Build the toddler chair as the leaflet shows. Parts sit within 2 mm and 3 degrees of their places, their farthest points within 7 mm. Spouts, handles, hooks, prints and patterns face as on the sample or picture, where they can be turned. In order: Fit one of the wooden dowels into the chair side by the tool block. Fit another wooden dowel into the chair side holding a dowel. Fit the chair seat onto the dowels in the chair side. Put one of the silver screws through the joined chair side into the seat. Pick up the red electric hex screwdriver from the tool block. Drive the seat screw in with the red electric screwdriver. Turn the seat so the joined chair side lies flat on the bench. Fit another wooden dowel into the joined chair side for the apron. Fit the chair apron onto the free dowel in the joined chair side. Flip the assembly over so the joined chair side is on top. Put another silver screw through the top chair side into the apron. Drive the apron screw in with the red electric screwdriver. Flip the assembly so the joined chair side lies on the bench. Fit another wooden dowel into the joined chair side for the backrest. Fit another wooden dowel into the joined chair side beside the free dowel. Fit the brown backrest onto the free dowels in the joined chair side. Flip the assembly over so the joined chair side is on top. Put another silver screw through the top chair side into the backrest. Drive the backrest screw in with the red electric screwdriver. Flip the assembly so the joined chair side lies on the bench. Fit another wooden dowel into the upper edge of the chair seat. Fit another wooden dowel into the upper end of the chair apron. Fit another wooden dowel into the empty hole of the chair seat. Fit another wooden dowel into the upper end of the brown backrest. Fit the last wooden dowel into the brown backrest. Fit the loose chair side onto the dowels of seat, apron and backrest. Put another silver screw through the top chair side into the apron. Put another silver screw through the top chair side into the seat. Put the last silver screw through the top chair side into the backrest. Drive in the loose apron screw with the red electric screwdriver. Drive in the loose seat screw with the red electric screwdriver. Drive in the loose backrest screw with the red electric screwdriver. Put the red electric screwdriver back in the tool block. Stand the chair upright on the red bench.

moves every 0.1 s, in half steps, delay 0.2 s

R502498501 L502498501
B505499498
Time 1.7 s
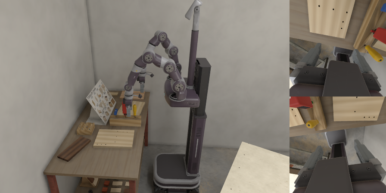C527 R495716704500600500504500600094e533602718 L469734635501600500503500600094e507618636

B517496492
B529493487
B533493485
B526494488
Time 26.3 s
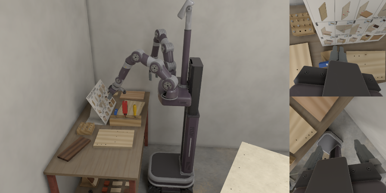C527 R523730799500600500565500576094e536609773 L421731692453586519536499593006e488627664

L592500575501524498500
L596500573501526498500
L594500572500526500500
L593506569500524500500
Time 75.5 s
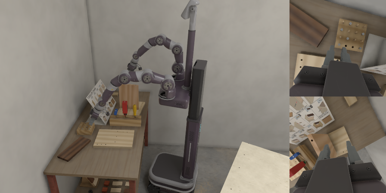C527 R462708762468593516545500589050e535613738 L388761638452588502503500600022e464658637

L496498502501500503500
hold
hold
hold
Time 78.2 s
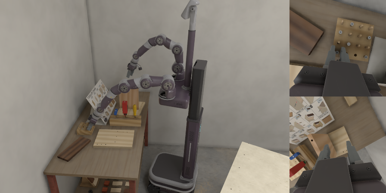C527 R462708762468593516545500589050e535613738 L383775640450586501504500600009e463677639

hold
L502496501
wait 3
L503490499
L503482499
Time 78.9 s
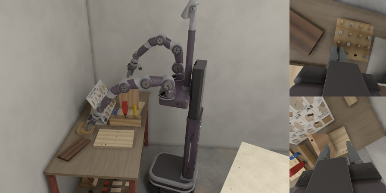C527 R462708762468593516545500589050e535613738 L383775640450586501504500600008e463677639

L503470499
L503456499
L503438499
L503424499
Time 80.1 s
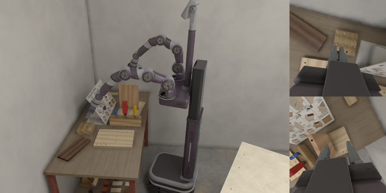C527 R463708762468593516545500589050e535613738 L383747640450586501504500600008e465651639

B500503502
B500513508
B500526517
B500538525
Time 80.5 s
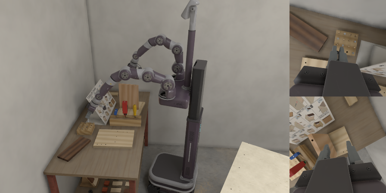C527 R462708761468593515545500590050e535613737 L383747638450586501503501600008e465651638

B500548532
B500556537
B500560540
L504496501 B499560540
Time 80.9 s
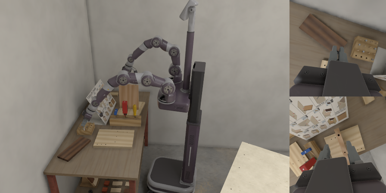C527 R449708734467593513537500593050e526613720 L381747605450587497495501600008e463652616

B499557538
B499551534
B500542528
B500531521
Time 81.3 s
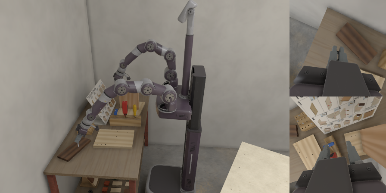C527 R437708698466593510527500596050e513613689 L382747563450586492484500599008e463651578

B500518512
hold
hold
hold
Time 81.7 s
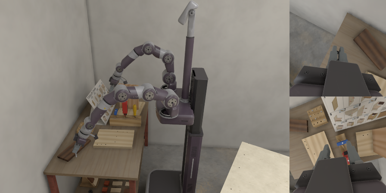C527 R431708675465593508520500598050e508613672 L386747536451587489478500597008e466651558

hold
hold
hold
hold
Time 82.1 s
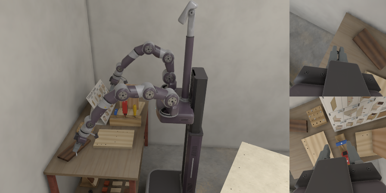C527 R431708677465593507520500598050e508613672 L386747538451586488478501597008e466651558

hold
R513494499
R528488494499498502500
R547482498
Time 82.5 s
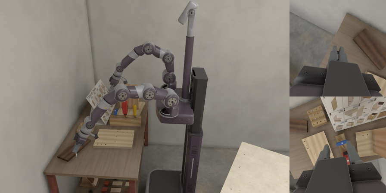C527 R431708676465593507520500598050e508613672 L386747538451586488478500597008e466651558

R565482507499498504500
R578486528497504508500e563466510 Le500504500
R585490549497510512500
R583494570498516513500
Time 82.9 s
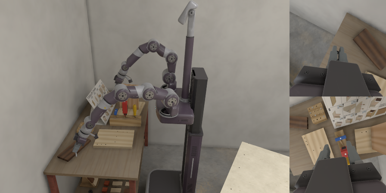C527 R442704677462592506519501598050e517609672 L386747537451587489478500598008e466651558

R581498585501524513500
R572502594503530514500
R565504601504534515500
R555508609506536513500
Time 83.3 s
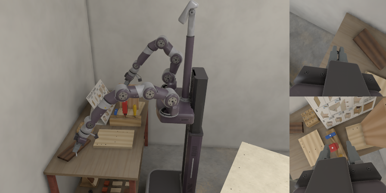C527 R458703690454588510530505595050e532603674 L386747538451586488478500597008e466651558

R550512620507538512500
R547512628508538513500
R550512627510536514496
R556512621509532518500
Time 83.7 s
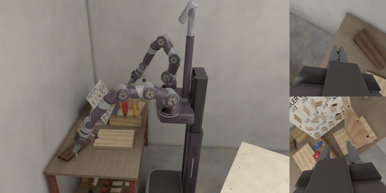C527 R470706714450582527556507583050e535602678 L386747538451586488478500597008e466652558

R565510612510526521500
R576510596509520526500
R583508577509512533500
R586502555515500539500
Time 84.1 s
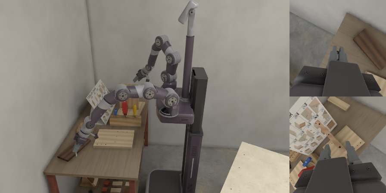C527 R481708738445572542570512570046e534605687 L386747538451586488478500597008e466652558

R583500531522490543500
R562510508533480544500
R539528492543474540500
R516552479546474535500
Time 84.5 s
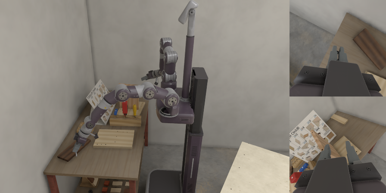C527 R497709747428552547565523573046e542613702 L386747538451586488478500597008e466652558

R500574471547476531500
R488588468539478524500e525676615 Le500502500
R479596467529480517500
R469612467519480511500
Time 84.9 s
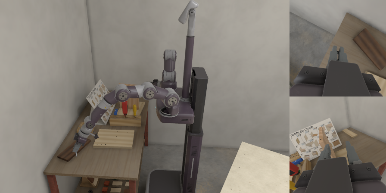C527 R500719744410514542543511590046e554643721 L386747538451586488478501597008e466652558

R465608470507482504500
R467592473502484501500
R471580478501486498500
R479558484499492497500
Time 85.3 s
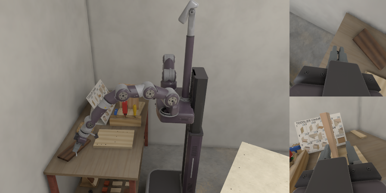C527 R493743737404499527527500596046e551674733 L386747538451586488478501597008e466652558

R489536491497496498500
R496516495
hold
R503500499501500498500
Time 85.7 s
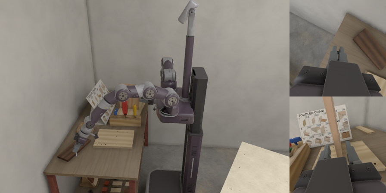C527 R489755734402499521521501598046e547688733 L386747538451586488478501597008e466652558

hold
R500498500
R494496498
R487496498
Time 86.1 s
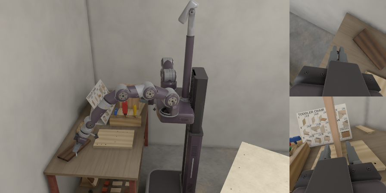C527 R489755735402500521521500598046e546688732 L386747538451586488478501597008e466652558

R473498501
R459498504
R448498506
R441496509
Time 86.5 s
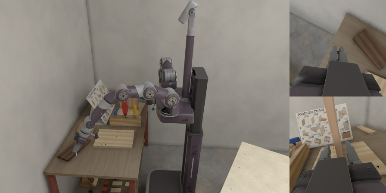C527 R484755735402500521521500598046e542687732 L386747538451586488478501597008e466652558

R443496510
R450498510
R460498509
R472498506
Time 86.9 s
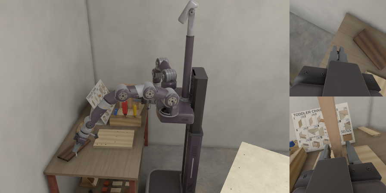C527 R471755737402500521521500598046e528687731 L386747538451586488478501597008e466652558

R485498504
R493498503
hold
R501498498
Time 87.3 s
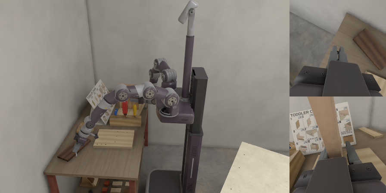C527 R466755739402500521521500598046e522687729 L386747538451586488478501597008e466652558

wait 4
R501498498
hold
hold
R501498498500500500460
R501498498500500500460
R503498499500500500460
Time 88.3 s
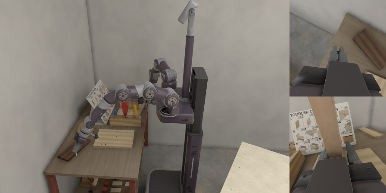C527 R465755738402500521521500598046e522687729 L386747538451586488478501597008e466652558

R502498497500500500478
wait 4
R502494497
R501488498
R501478498501500498500
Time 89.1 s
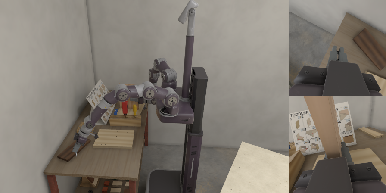C527 R465755738402500521521500598022e522686729 L386747538451586488478501597008e466652558

R502466501501502496500
R502458504499506494500
R501458503498510492500
R499456504497514486500
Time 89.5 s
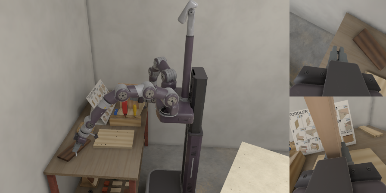C527 R465753738402504522522501598022e521681729 L386747538451586488478501597008e466651558

R499460504495514482500
R499466504494514479500
R499470504493516478500
R498472506492518480500
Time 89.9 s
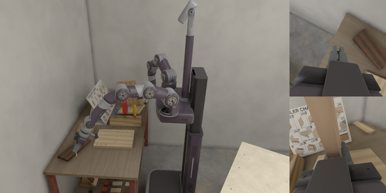C527 R466746739408522532533501594022e517665727 L386747538451586488478501597008e466651558

R498472506491516482500
R499476504491516482500
R499478504489516481500
R499480504489516481500
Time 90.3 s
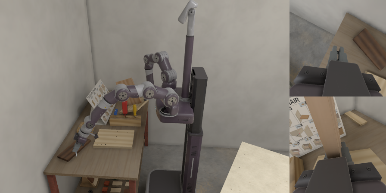C527 R466742741419543541546501589022e511649720 L386747538451586488478501597008e466651558

R499482504489516481500
R499486504486516481500
R499488504483516482500
R499490504484512480500
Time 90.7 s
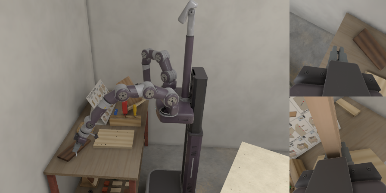C527 R466741742435561545557500582022e507636713 L386747538451586488478501597008e466651558

R502496504484508480500
R502498504483504479500
R503502502481504478500
R503504502481502478500
